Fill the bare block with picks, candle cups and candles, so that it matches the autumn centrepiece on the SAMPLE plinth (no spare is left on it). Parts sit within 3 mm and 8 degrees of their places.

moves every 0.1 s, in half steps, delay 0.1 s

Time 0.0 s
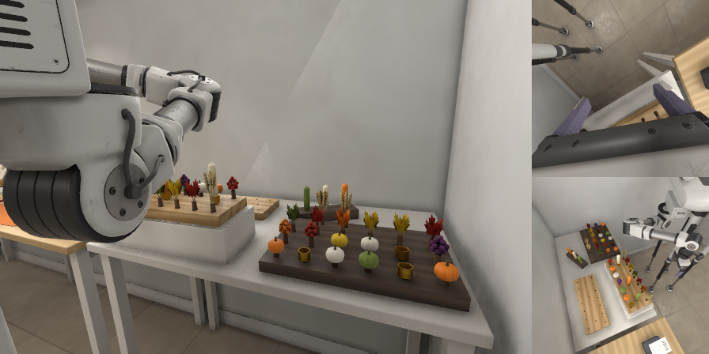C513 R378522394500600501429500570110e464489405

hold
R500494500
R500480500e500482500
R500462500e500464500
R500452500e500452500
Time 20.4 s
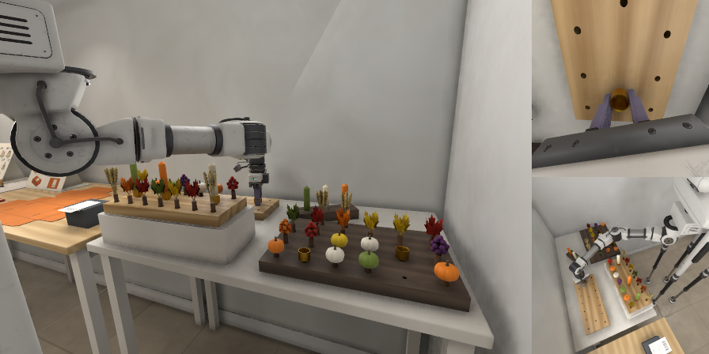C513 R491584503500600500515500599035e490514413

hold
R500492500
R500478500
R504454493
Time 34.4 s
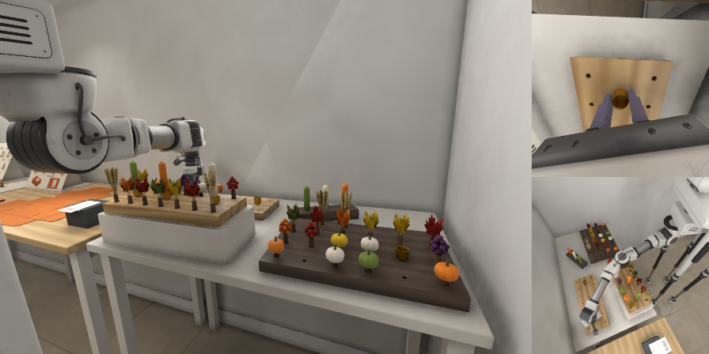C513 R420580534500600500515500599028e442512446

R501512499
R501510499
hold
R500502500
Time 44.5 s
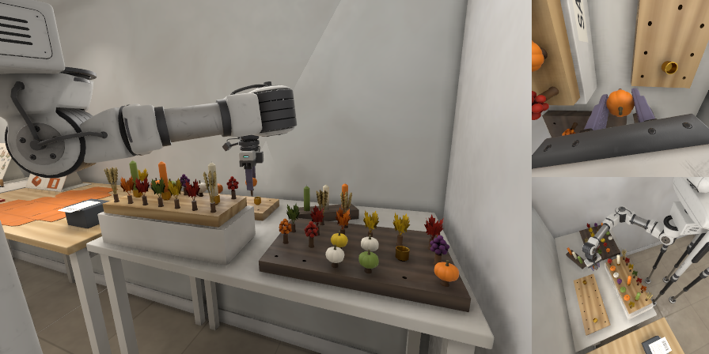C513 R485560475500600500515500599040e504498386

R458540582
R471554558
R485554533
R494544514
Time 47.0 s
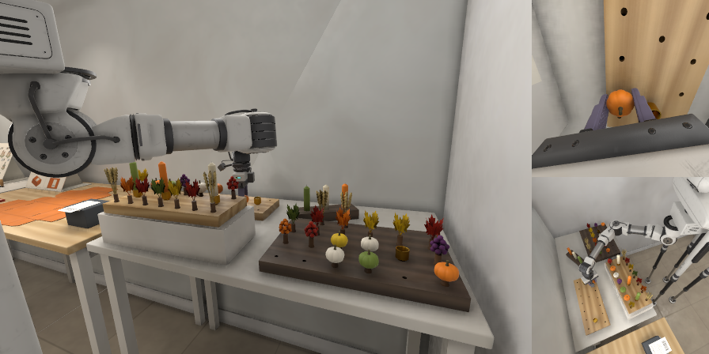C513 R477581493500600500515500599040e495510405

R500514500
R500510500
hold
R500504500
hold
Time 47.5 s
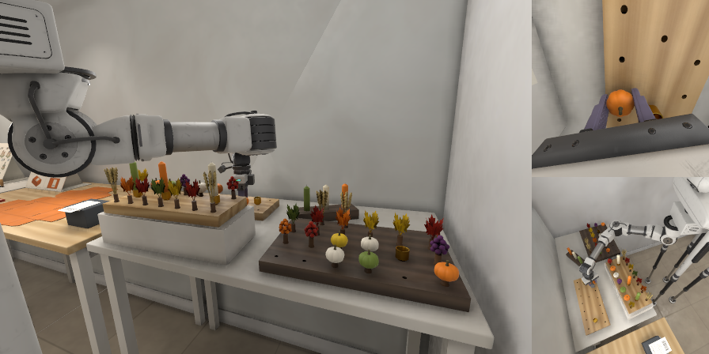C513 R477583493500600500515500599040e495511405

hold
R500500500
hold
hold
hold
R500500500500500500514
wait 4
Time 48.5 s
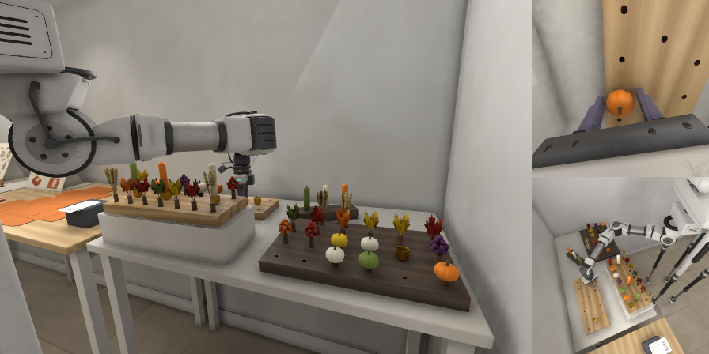C513 R477583493500600500515500599054e495511405

hold
R500496500
R500484500
R501462499
R504438496
R513420484500502500500
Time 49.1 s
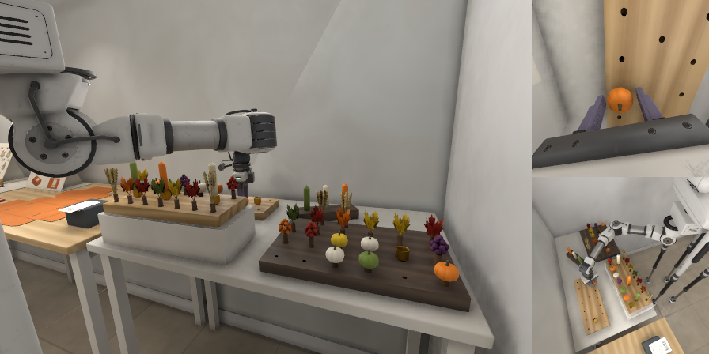C513 R477580493500600500515500599054e496509405

R528412463500508500500
R545420440500516500500
R559438420500520500500
R564460409500520500500
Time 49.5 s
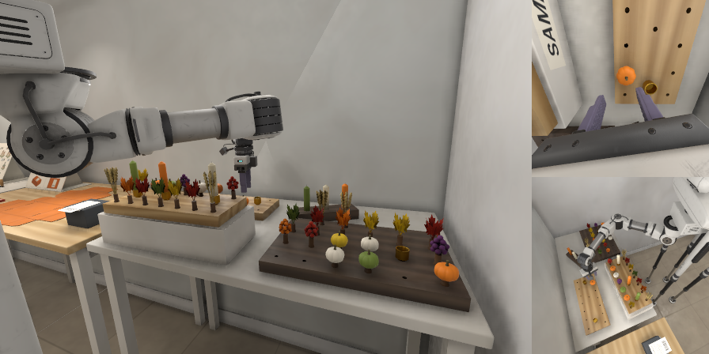C513 R482563486500600500520500598054e500500397

R567476403499518501500
R567488403499518501500
R570494403499518501500
R568498402500518500500
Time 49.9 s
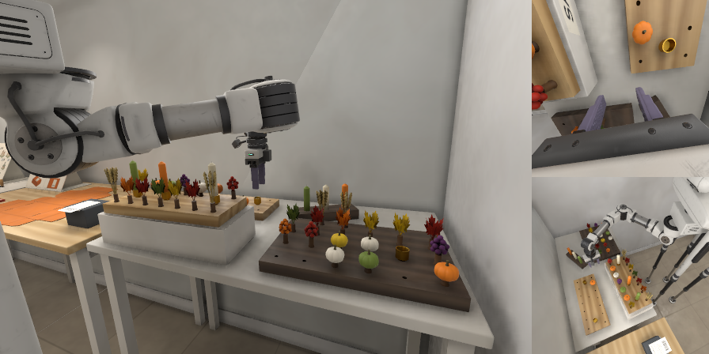C513 R495557467500600500533500594054e506496377

R568500402500518500500
R568500402500520500500
R568500402499520501500
R568500402499518501500
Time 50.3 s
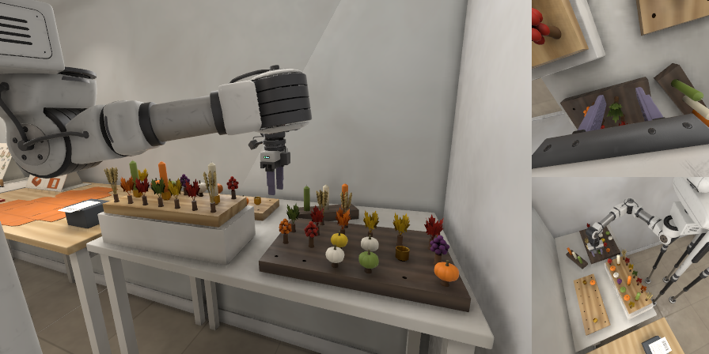C513 R509557447500600501545499589054e507495356

R568500402499518499500
R568500402499518499500e484506417
R568500402500518500500
R570502403499518501500
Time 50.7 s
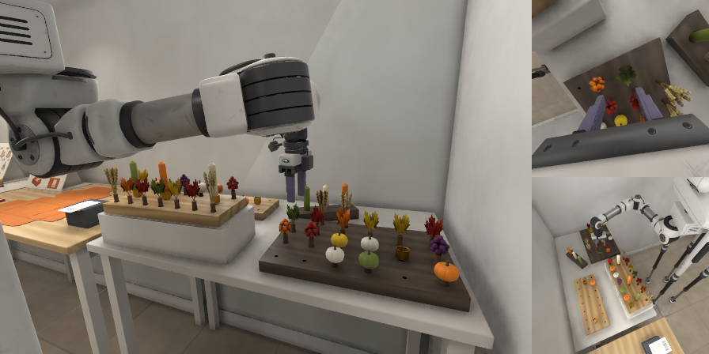C513 R523557427500600500556500583054e505495338

R570502403500520500500
R568502402499520499500
R570502400499518499500
R568506402500518500500
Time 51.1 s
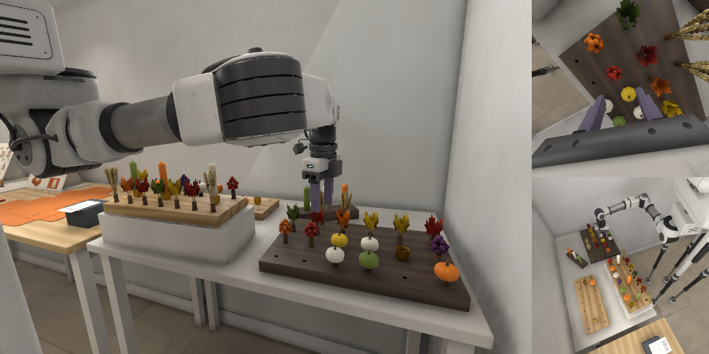C513 R537557407500600500567500574054e500496324

R568512402500518500500
R563520410500518500500
R552530427497518500500
R535538450499516499500
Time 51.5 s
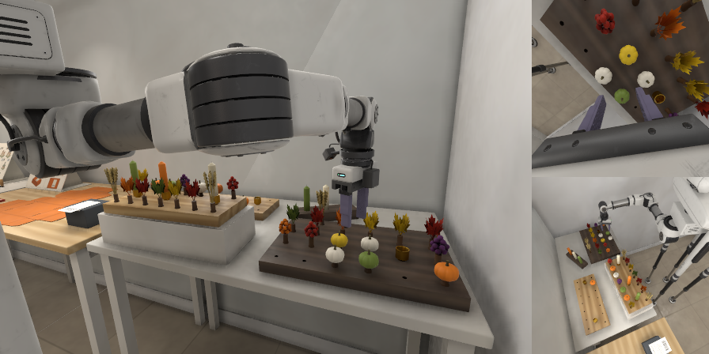C513 R550559387500600500575500566054e496497315

R517538474500510500500
R506530491
R500520500
R499512501
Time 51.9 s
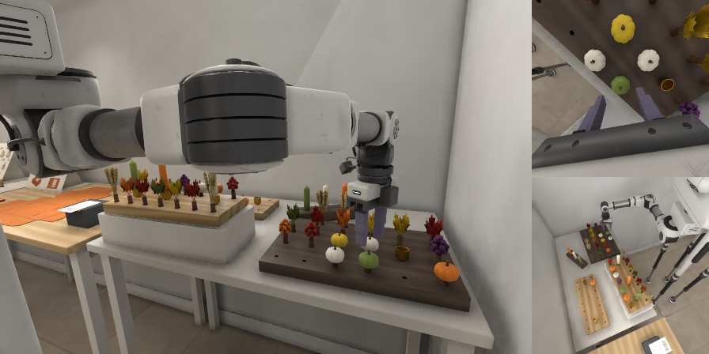C513 R555566381500600500580500559054e495501313

hold
hold
hold
R499520501
R499540501
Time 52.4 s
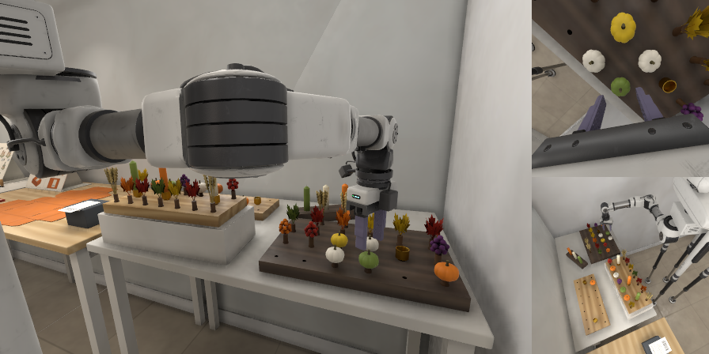C513 R555568381500600500580500560054e495502313

R499560501
R501562501
R499554501
R499534501
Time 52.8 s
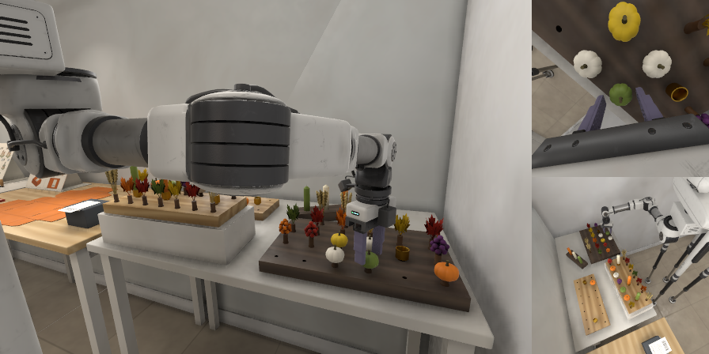C513 R555578381500600500580500560054e496507314

R500518500
hold
R500500500
hold
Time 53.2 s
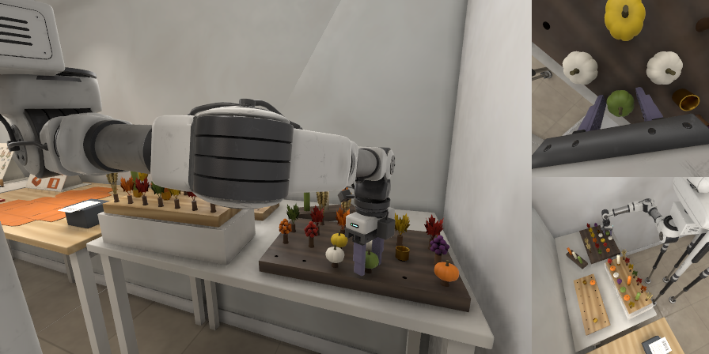C513 R555583381500600500580500560054e496509314

hold
R500500500500500500480
hold
hold
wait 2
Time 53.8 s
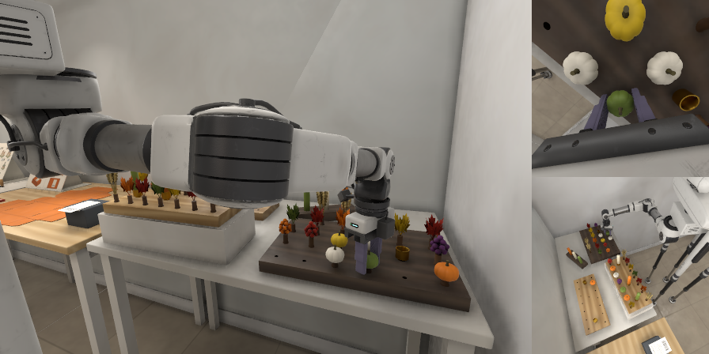C513 R555583381500600500580500560040e496509314

hold
R500496500
R500492500
R501484499
R500480500
R500478500
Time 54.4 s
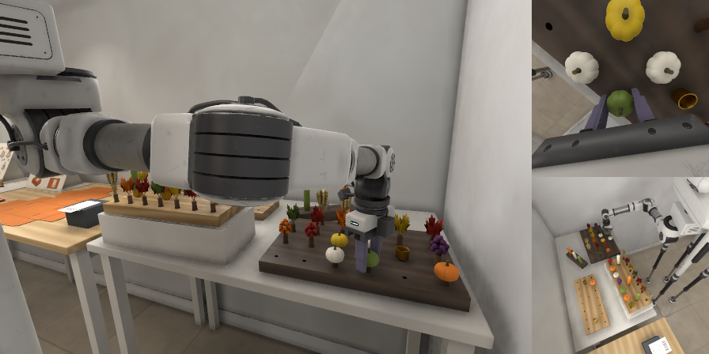C513 R555581381500600500580500560040e496508314

R500476500
R500468500
R499456501
R490442510
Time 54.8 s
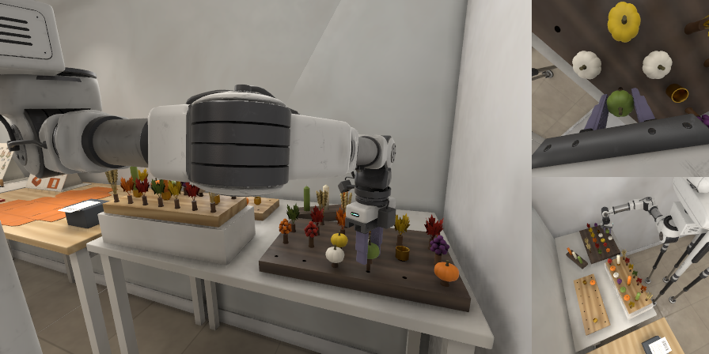C513 R555576381500600500580500560040e495505313

R479430524
R462430541
R443438561e506472514
R429454576
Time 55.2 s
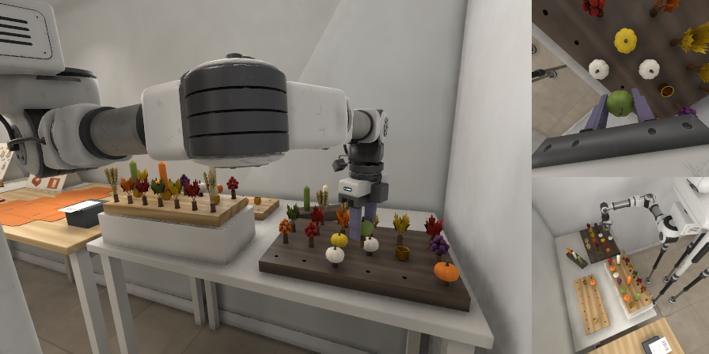C513 R551563385500600500580500560040e495498314

R423470581
R420482584
R419492586
R417498587
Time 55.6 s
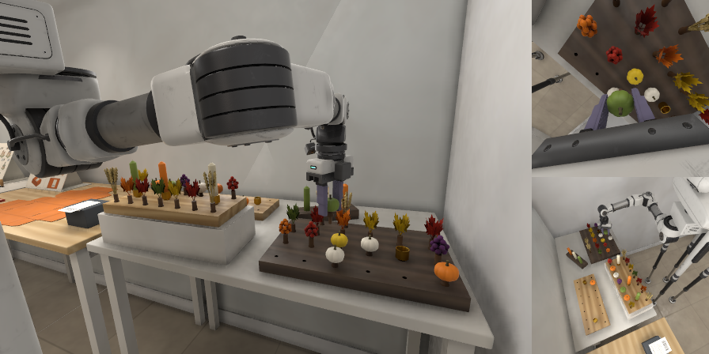C513 R535556401500600500580500560040e498494319

R420500587
R422498588500500500500
R423498590
R423500590
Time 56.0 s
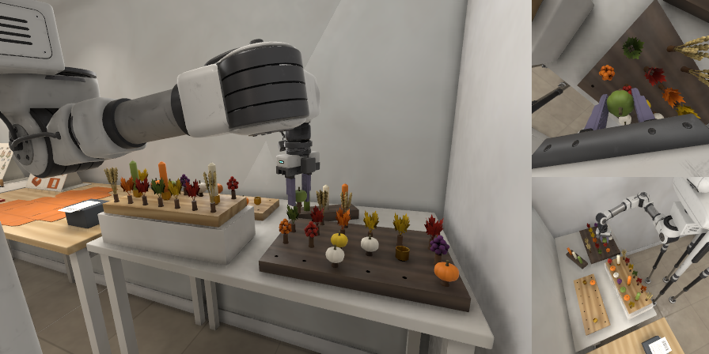C513 R519556419500600500580500560040e502493330

R425502591
R426500593
R427500594
R430500594
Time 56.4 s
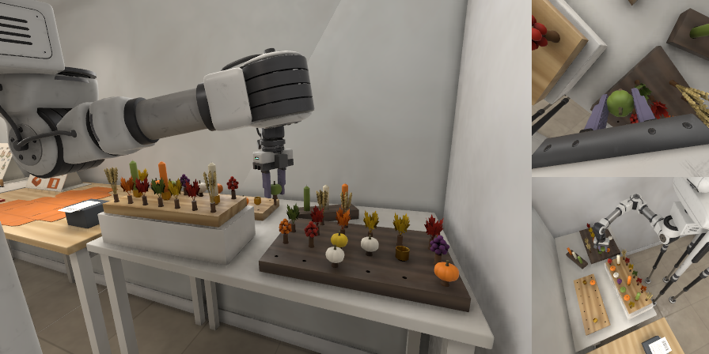C513 R504556438500600500580500560040e506492347

R432502595
R433502597
R435502598500500500500
R436500600
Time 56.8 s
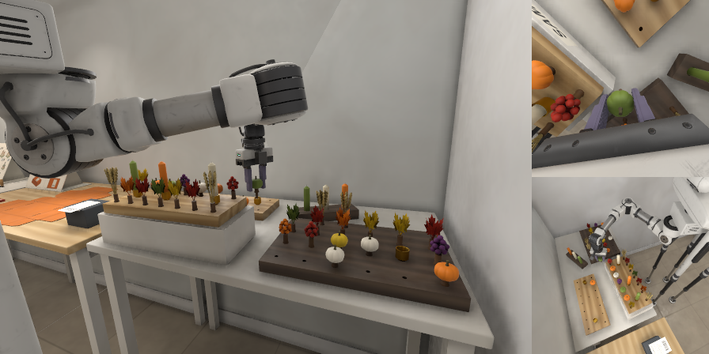C513 R490556457500600500580500559040e506492368

R436502600
R437506598
R437512598500500500500
R439522597
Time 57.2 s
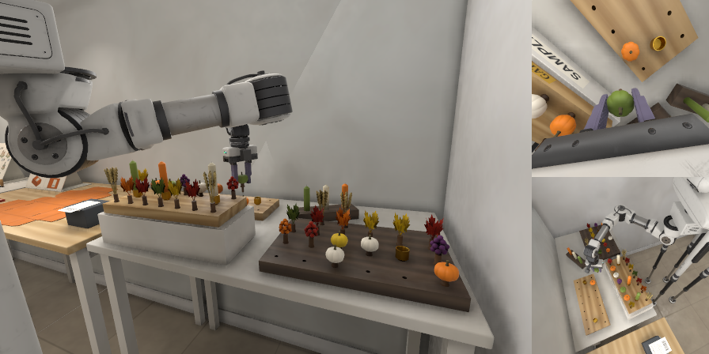C513 R477557477500600500580500559040e501493390

R442534594
R451550578
R467562554
R482562530
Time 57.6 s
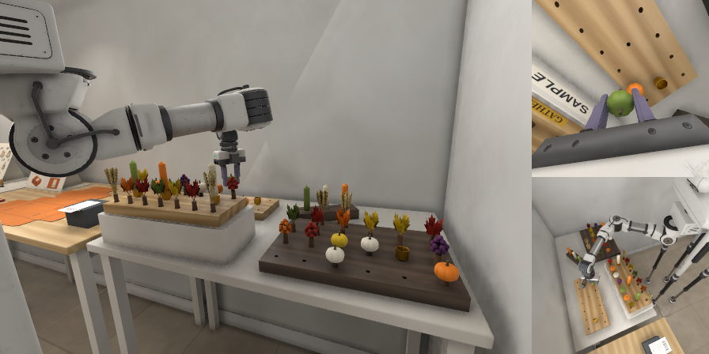C513 R465563496500600499580501559039e492497410

R494550511
R500532503
R501518499
R501508499
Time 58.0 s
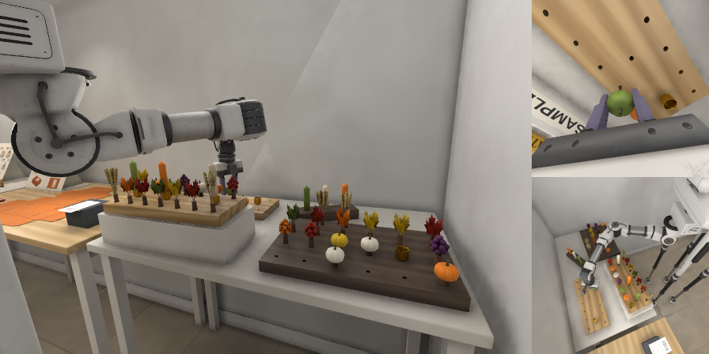C513 R463573500500600500580500559039e489503414

R500504500
hold
hold
hold
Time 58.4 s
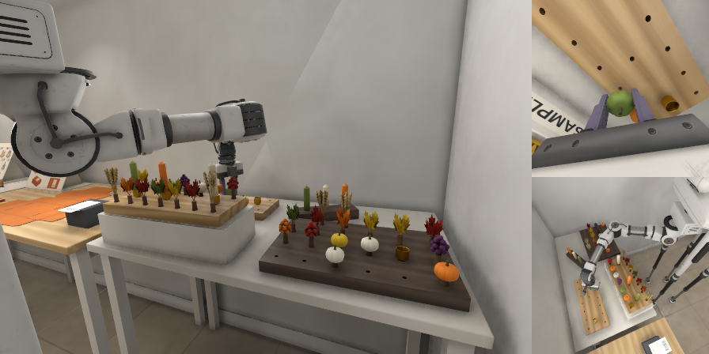C513 R463574500500600500580500559039e489503414

R500502497
R500506497
R501510496
R500512497e503514497
R500512497
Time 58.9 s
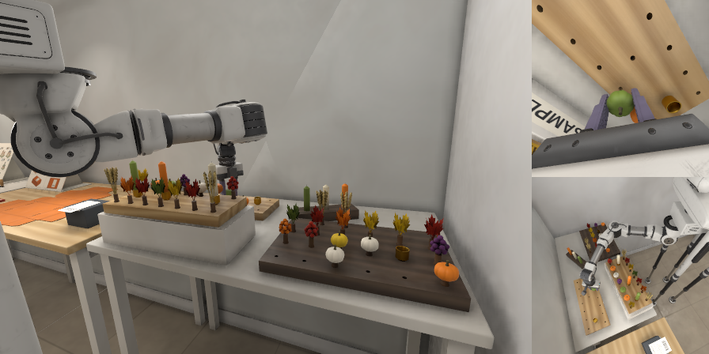C513 R463576499500600500580500559039e490504414

R500512500
R503512500
R500512500
R500514500
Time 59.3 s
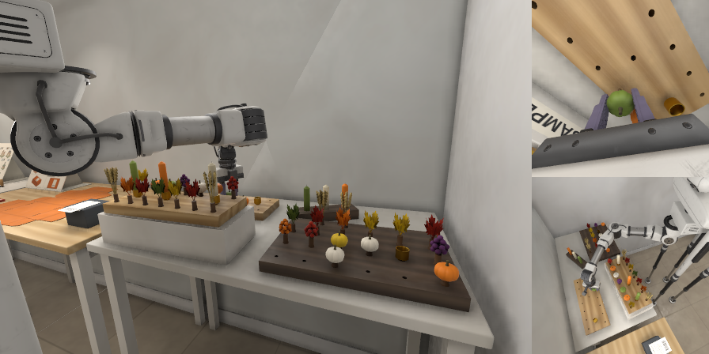C513 R463578499500600500580500559039e490506414

R500512500
R500512500
R499512499
R499514499
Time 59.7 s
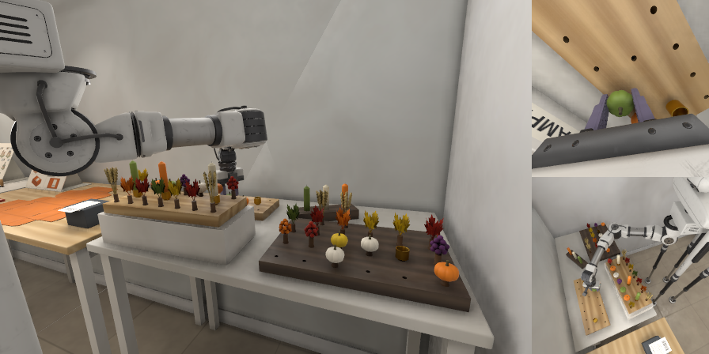C513 R463581499500600500580500559039e490507414

R500512500
R500512500
R500508500
hold
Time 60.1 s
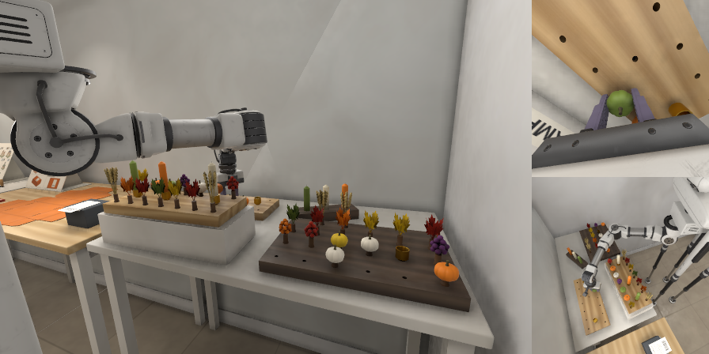C513 R463583499500600500580500559039e490508414

hold
R500502500
hold
hold
hold
R500500500
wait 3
R500500500500500500515
hold
hold
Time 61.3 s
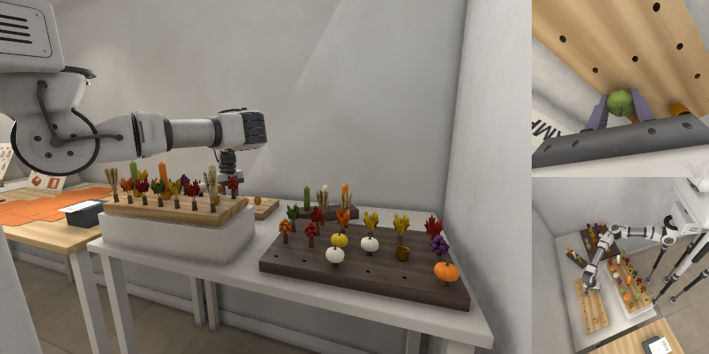C513 R463583499500600500580500559039e490508414

hold
hold
R500494500
R500484500
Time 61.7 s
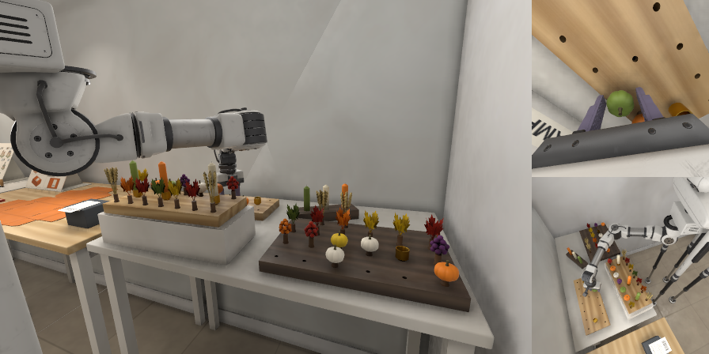C513 R463583499500600500580500559054e490508414

R500464500
R500446500
R501434501
R501432501
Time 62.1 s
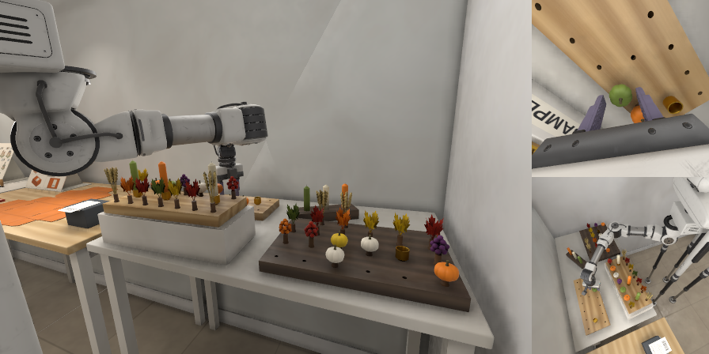C513 R463575499500600500580500559054e490505413

R500442500
R500458500
R500478500
hold
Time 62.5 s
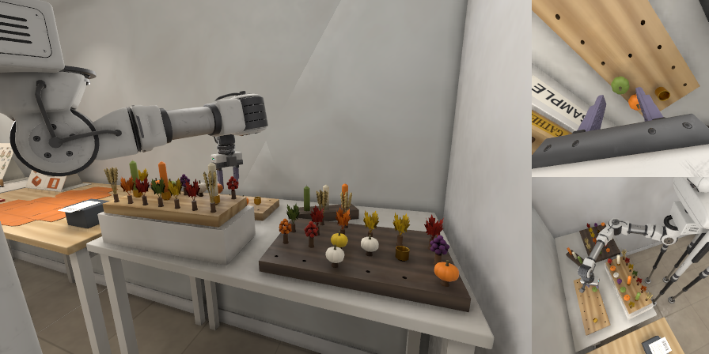C513 R463564499500600500580500559054e490499413

hold
R500500500
hold
B502500499
B511500494
B527500486
